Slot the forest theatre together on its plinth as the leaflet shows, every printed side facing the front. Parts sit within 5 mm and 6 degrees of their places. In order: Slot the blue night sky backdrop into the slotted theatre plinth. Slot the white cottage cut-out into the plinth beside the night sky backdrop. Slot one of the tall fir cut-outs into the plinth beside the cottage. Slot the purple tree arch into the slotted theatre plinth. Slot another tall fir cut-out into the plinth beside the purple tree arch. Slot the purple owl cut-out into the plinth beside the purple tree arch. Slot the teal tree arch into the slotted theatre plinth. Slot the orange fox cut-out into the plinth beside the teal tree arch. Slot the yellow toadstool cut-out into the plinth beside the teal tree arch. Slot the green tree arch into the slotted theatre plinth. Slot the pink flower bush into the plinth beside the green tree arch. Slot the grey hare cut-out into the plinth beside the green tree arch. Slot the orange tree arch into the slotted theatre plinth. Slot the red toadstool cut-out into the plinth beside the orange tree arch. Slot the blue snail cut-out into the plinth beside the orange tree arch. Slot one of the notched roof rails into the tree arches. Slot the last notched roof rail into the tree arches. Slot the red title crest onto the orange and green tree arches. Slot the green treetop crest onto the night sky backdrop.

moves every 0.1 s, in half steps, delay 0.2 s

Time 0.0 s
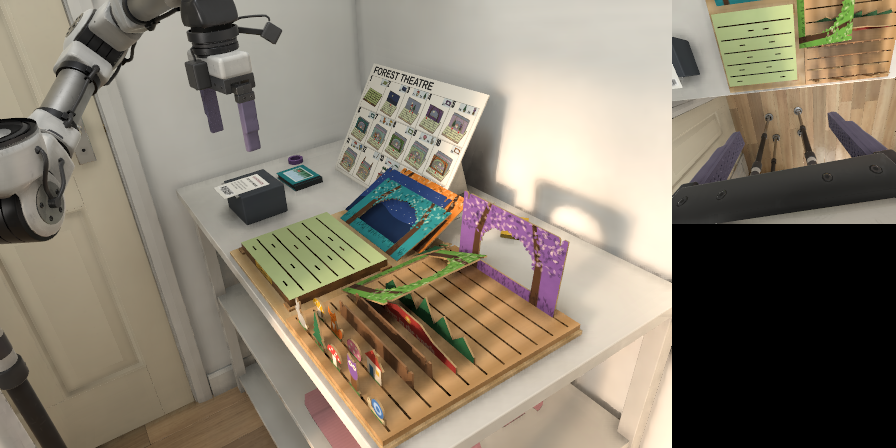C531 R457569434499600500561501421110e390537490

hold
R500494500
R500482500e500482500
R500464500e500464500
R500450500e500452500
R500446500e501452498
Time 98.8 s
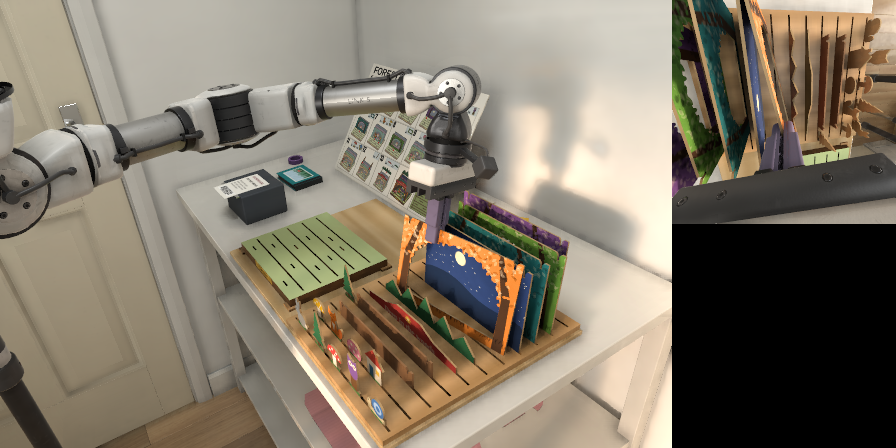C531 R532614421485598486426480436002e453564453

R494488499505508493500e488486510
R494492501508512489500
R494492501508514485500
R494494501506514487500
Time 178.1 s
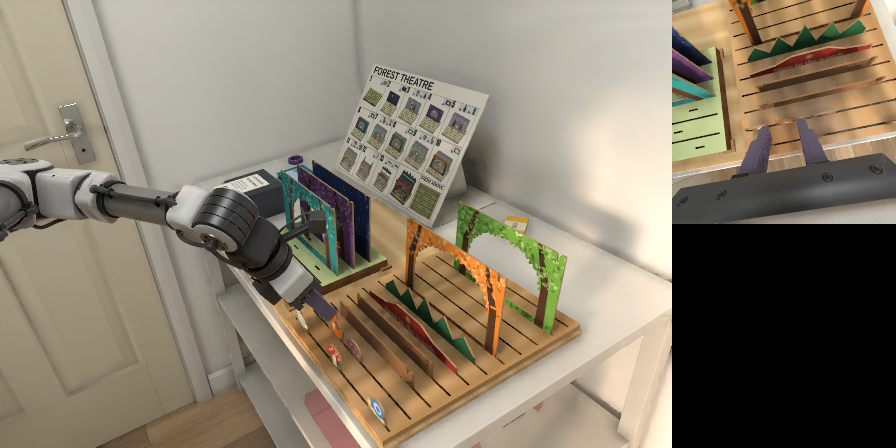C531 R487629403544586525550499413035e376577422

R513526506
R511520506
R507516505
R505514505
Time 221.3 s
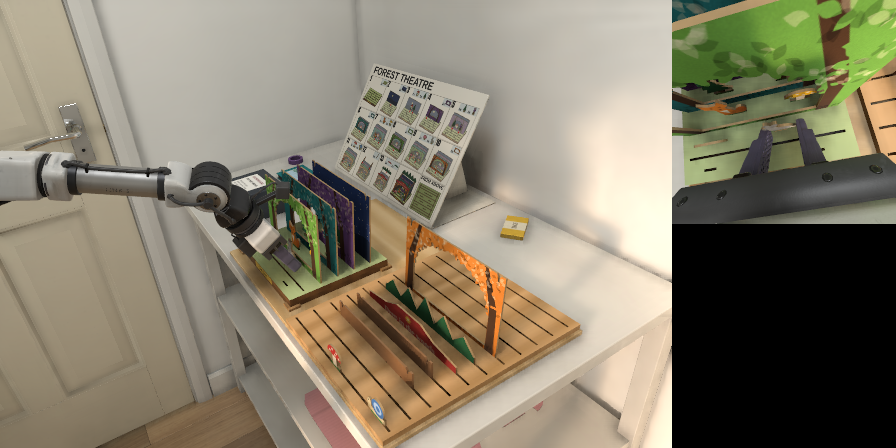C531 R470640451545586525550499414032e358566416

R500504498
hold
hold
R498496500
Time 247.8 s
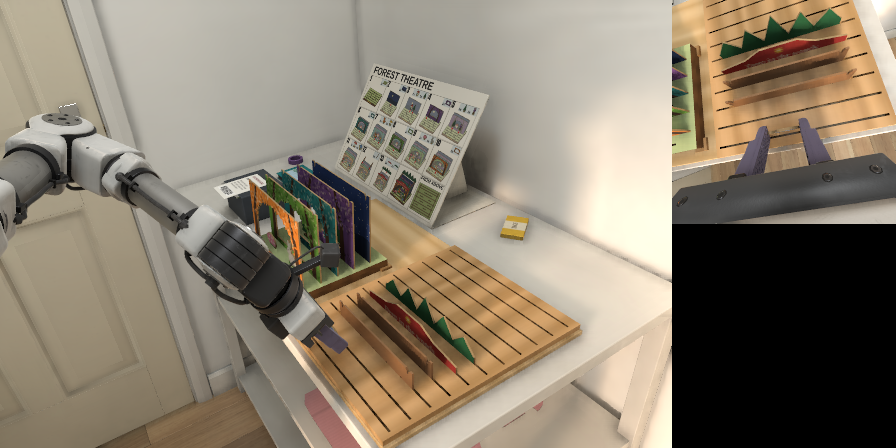C531 R489633393543586528550504413039e394563428

R444494593504500503500e415452472
R446498593506500503500
R450502596506500503500
R456506595504498503500
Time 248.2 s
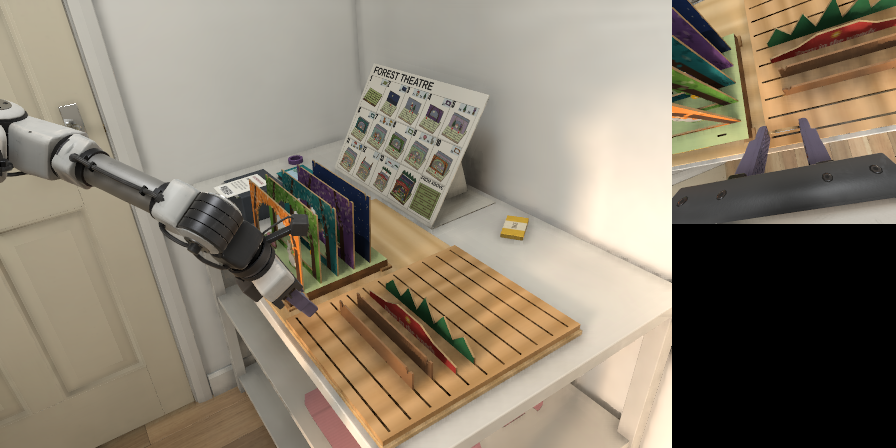C531 R478632413541586531549508413039e373554423

R463510592504498503500e468478481
R471512577e482480487
R480512556
R489510533
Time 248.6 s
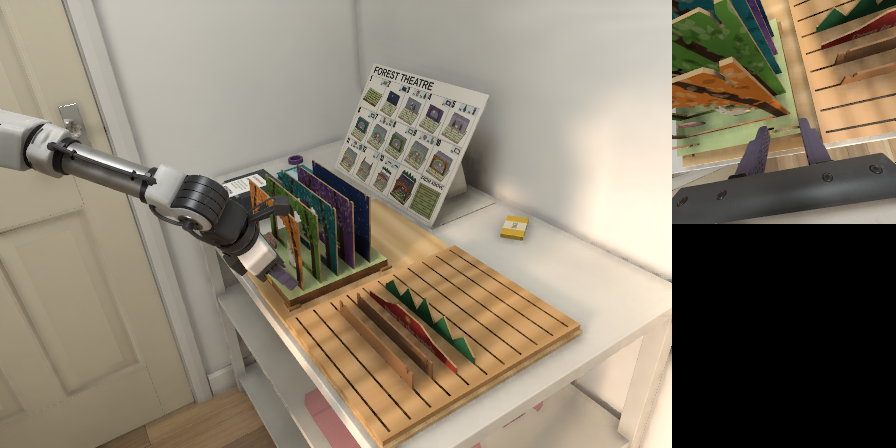C531 R469634433539585534550511414039e362549418

hold
hold
hold
hold
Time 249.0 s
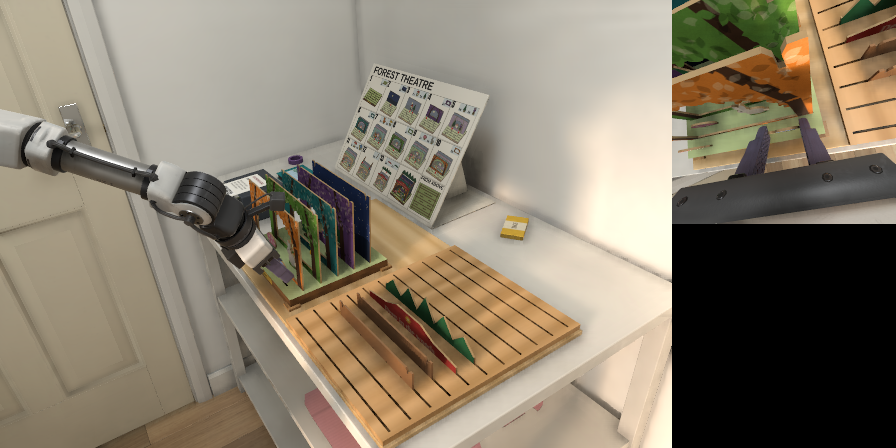C531 R467635439539585534550511414039e361548417

R500504500
R502508500502502502500
R502510502
R500508500500500500500
R501506496
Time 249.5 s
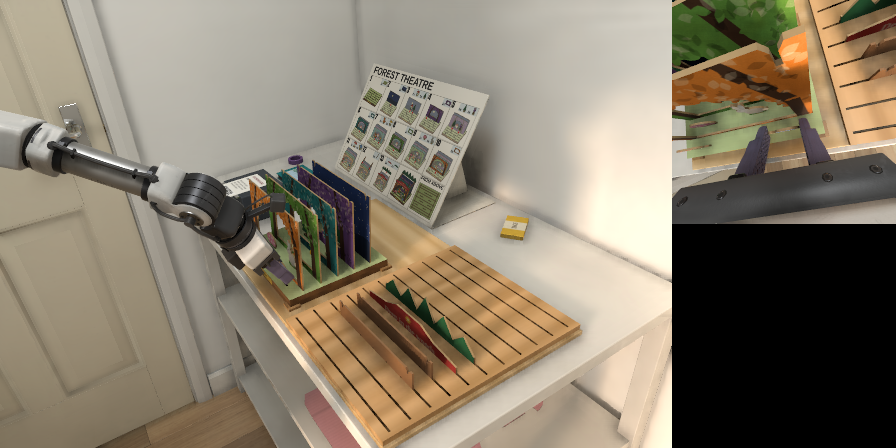C531 R467636439539585534549512414039e361548417

R505504493
R505502497493500495500
R500502500485500492500
R500504502485500490500
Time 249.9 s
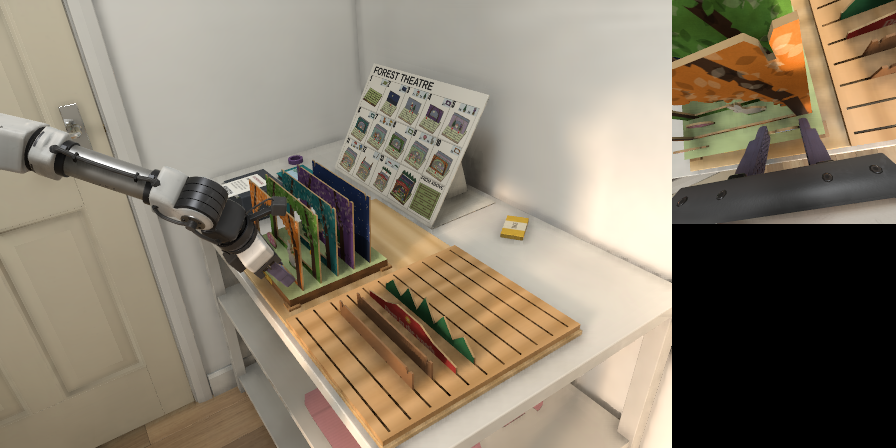C531 R468637438539585534550512414039e361549418

R500506502489500492500
hold
hold
R500502500498500500500
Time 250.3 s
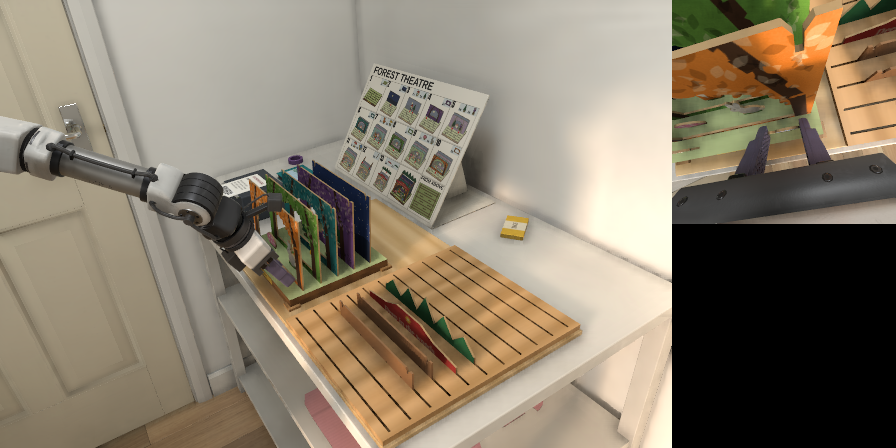C531 R467638438544586526550501413039e359550416

hold
hold
R500504500
R500510500500500500510
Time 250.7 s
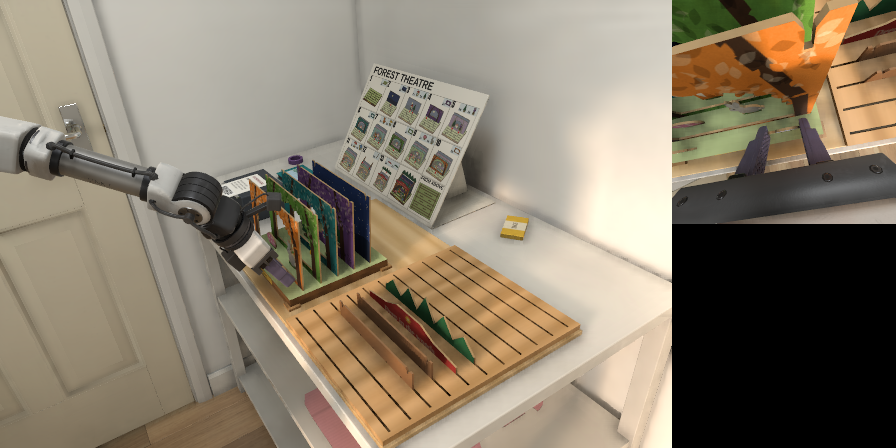C531 R467638438544586525550500413039e359549416

R500508500500500500505
hold
hold
hold
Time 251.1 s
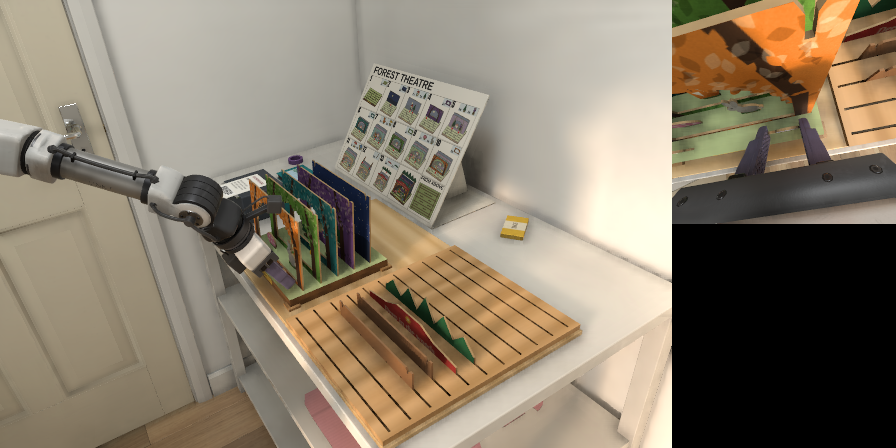C531 R467639438544586525550500413043e359551416

hold
R498496500
R489478494e493472493
R480458487502502502500
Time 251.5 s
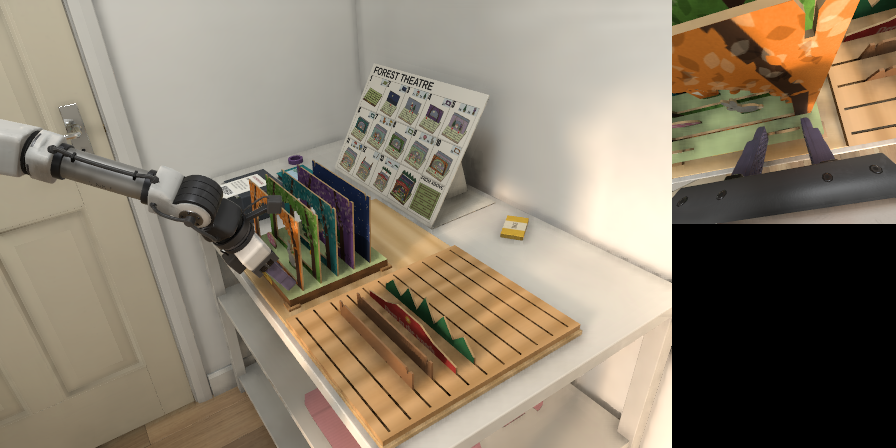C531 R467640438544586525550500413044e359551416

R477450479505514509500
R480458471506526515500
R491472466508532517500
R501486462507532519476e524460501
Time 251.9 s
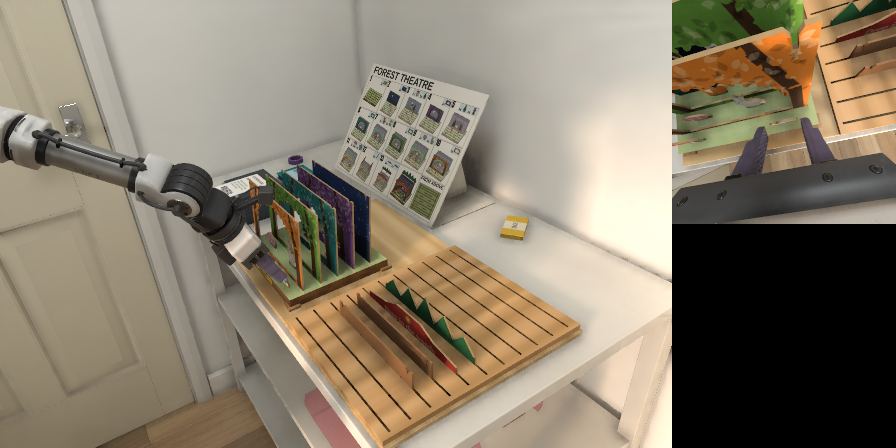C531 R464633436543587525547502412044e357542414

R512494459507534519500e527486510
R518498460505534519500e528508516
R521500463505534519500e533506521
R525500463503536519500e546492521
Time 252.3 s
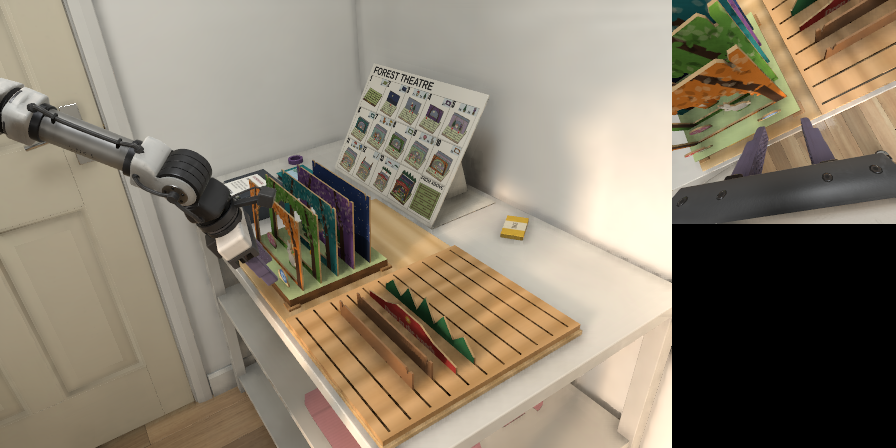C531 R463628428537591521524512404044e361533414

R529500466504536517500e552492519
R531500470504536517500e543514522
R534500475504536517500e543518524
R534502475502536516500e558504520
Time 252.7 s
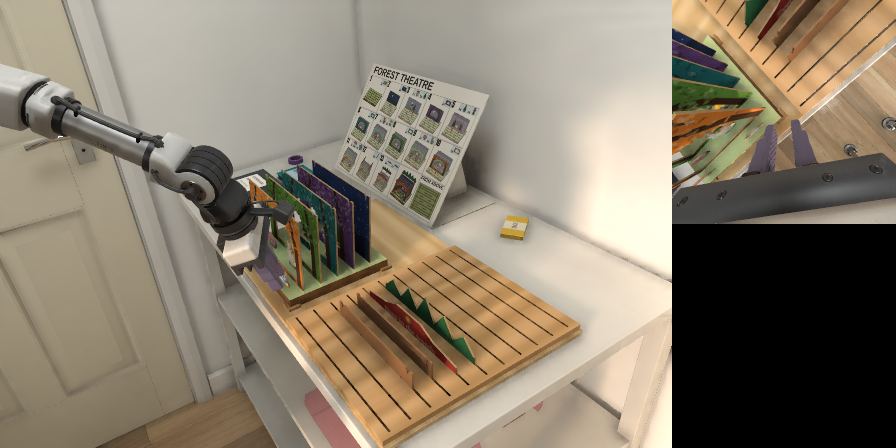C531 R468628421529594516497517402020e369533418

R538504477502536514500
R537506479502536514500
R537506483500536514500
R537506483500536514500
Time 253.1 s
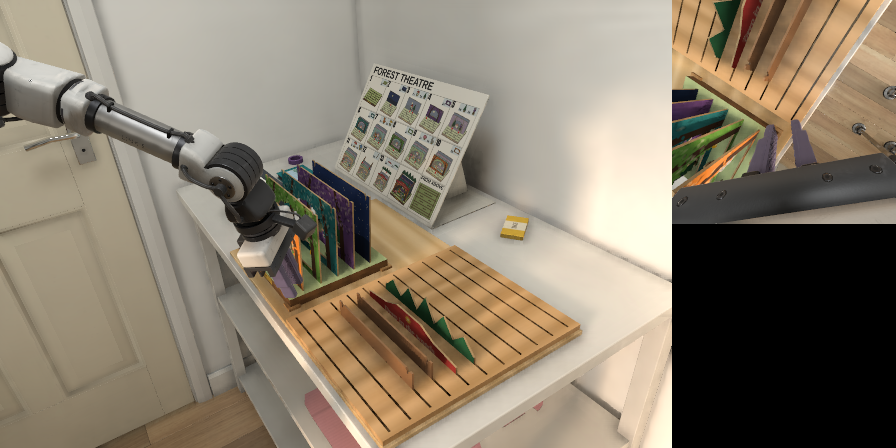C531 R475629415522597511469517406020e380534422

R539506483498538514500
R539506483498538514500e563506509
R540506486498538514500e562506507
R538508485496536512500e560510504
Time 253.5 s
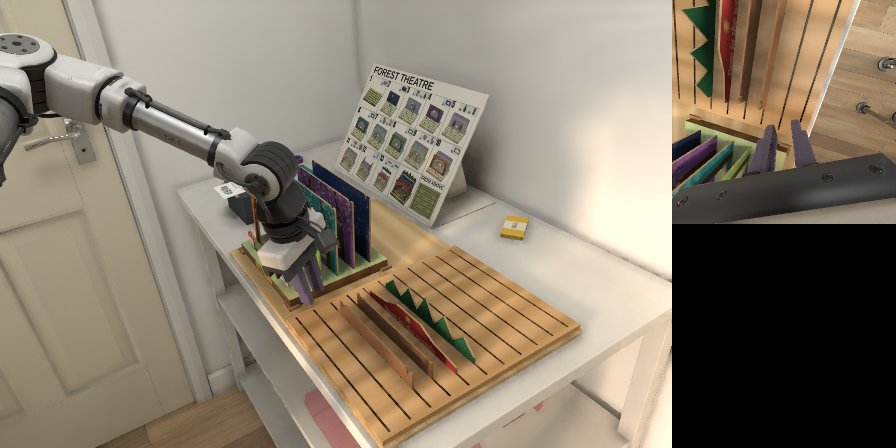C531 R483630412514599506444513418020e393536425

R538508485496536512500
R538506487496536512500
R542508486497530510500
R542508486497522506500
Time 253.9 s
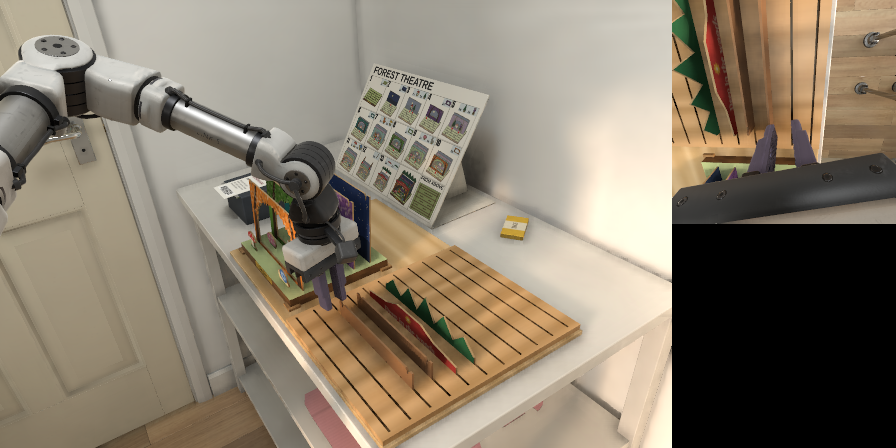C531 R491632408506600502423505436020e406538426

R528504490
R508500497
R500500500500500500500
hold
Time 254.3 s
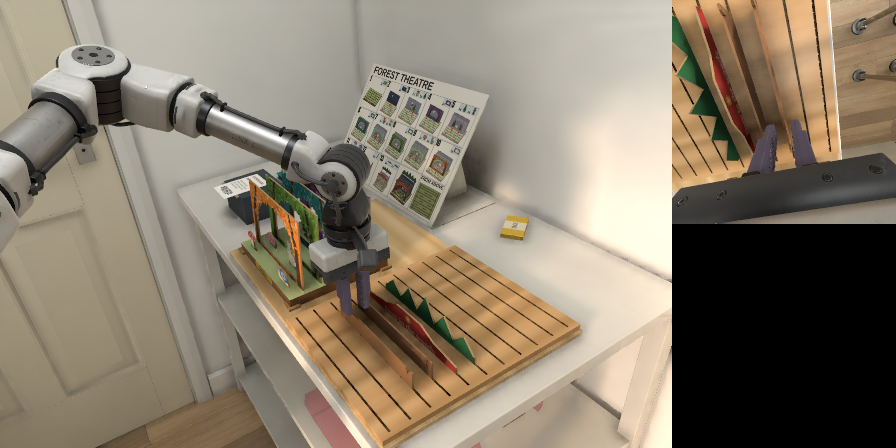C531 R499633406500600499413500450020e416541426

hold
R510502483
R519502466e527498496
R524508457e535504495
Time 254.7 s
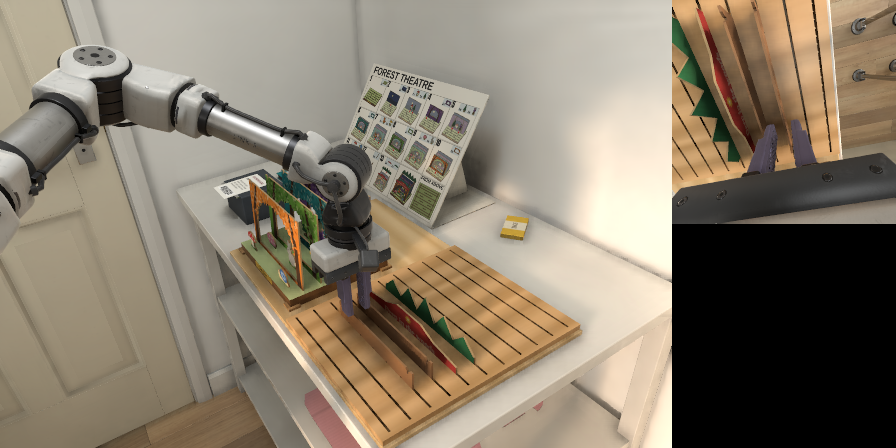C531 R499633406500600499413500450020e416542426

R524514461e533504495
R516522470
R510524485
R505526495
